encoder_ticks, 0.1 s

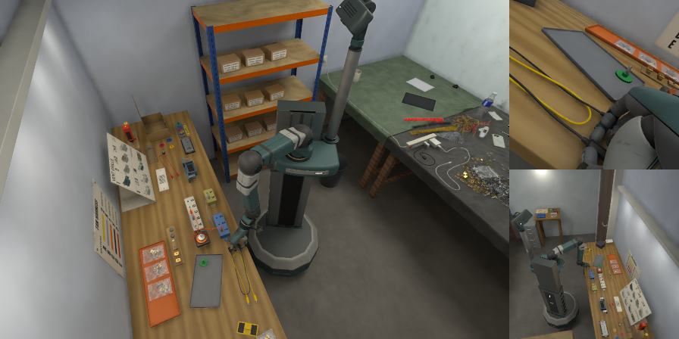R joints 40 72 116 -48 25, 426 -267 -4, 23 14 -96, 51 -86 0, 3, tips 18 32 106, 19 54 108, 7 44 68. Torso joints 794. Base. Camera 1029 -130 1311, -66 -6 -75, -9 100 0
2499,2865,3369,1507,2333,3,18,32,106,19,54,108,7,44,68,794,0,0,2048

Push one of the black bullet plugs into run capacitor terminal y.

2486,2842,3336,1576,2267,0,18,32,105,19,51,106,7,44,65,794,0,0,2048
